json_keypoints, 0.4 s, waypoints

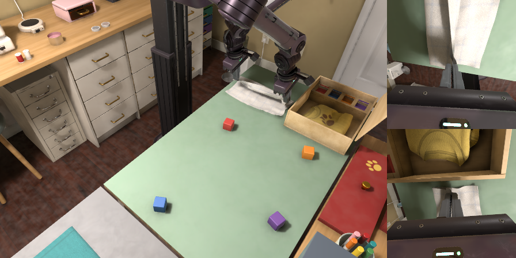R 452 40 60, 12 26 -96, -4 -96 -26, 2. L 214 48 60, 1 23 -97, -7 -97 -23, 2. Base. Camera 688 -844 759, -44 54 -72, 79 62 -1
{"right": {"points": [437.7, 9.7, 175.2, 452.0, 51.2, 63.0, 451.0, 29.8, 57.1]}, "left": {"points": [213.1, 20.5, 176.9, 213.3, 37.4, 57.5, 214.9, 59.0, 62.7]}, "base": [0.0, 0.0, 0.000]}

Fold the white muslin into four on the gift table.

{"right": {"points": [437.2, -8.5, 156.4, 451.6, 38.4, 46.4, 451.0, 19.4, 40.1]}, "left": {"points": [211.0, 1.3, 157.9, 212.6, 25.3, 39.9, 213.9, 44.5, 45.5]}}
